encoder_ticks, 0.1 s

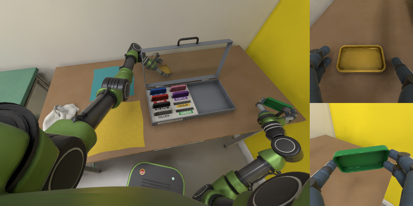R joints 45 -8 133 56 -68 48, 506 -488 988, 81 -55 -18, -54 -83 11, 91, tips 0 -55 146, 12 57 146, -12 50 146. L joints 4 54 33 58 -104 9, 787 83 870, 45 -67 -59, -86 -50 -9, 116, tips 0 67 146, 12 -66 147, -12 -66 147. Torso joints 508. Base. Camera 102 13 1499, 52 10 -85, 19 -98 0
2560,1954,3560,2687,1278,2590,91,0,-55,146,12,57,146,-12,50,146,2095,2664,2429,2705,863,2153,116,0,67,146,12,-66,147,-12,-66,147,508,0,0,2048

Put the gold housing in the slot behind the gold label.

2560,1954,3560,2687,1278,2590,76,0,-44,146,12,42,147,-12,48,146,2094,2672,2402,2701,874,2138,116,0,67,146,12,-66,147,-12,-66,147,508,0,0,2048
